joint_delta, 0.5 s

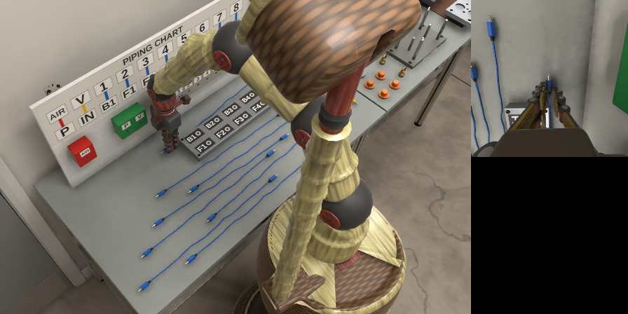R joints -20 29 32 84 1 35 -86, 603 206 31, 1 1 -100, 96 26 1, 12. Torso joints 266. Base. Camera -272 497 1287, 48 -30 -83, -50 -87 2

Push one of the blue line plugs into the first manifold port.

R511394479563499565490488 B500500500
